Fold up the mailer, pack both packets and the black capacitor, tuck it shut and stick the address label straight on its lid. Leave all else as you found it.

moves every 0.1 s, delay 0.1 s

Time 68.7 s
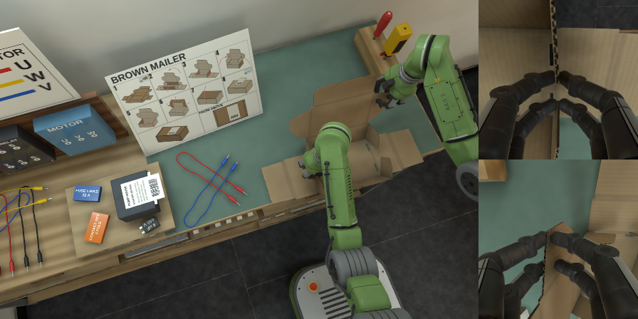C572 R609735374498600507531507405000t518483645i518499644m482502644r482487646e641691302 L558764327500600500404500473000t518506647i518491647m482493647r482507647e568718252

R503498490 L506501497500499500500t500490495
R506496482 L510502494500498500500
R507496478 L513503492500498500500i500515493
R507495478 L514503492501498500500
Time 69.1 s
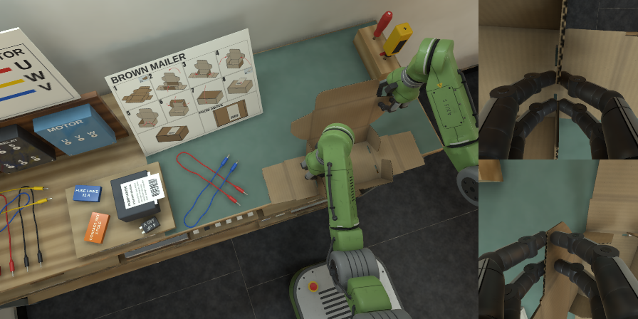C572 R610734370498600507531507405000t518484645i518499644m482502644r482487646e642692299 L561764326500600499404500472000t518505646i518492646m482493647r482507647e569718251

R507495480i500496499 L513505494
R506496481 L512508497500499500500
R505497482i500495498r500515493 L510510500
R505498483t500504498i500496498m500493496r500512495 L510511501
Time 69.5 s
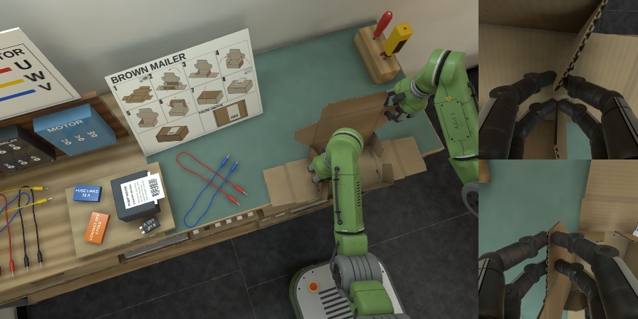C572 R613732362498600508531508405000t518484645i518500644m482502644r482487646e645695292 L566767324499600500405499470000t517505646i518491647m482493647r482507647e571720249

R504499489t500501500i500499500m500498499r500504499 L508511501
R502500495499501500500t500499500i500501500m500501500r500499500 L505511500
Rt500498500i500501500m500501500r500498500 L503512500
Rt500498500i500502500m500502500r500498500 L502513500
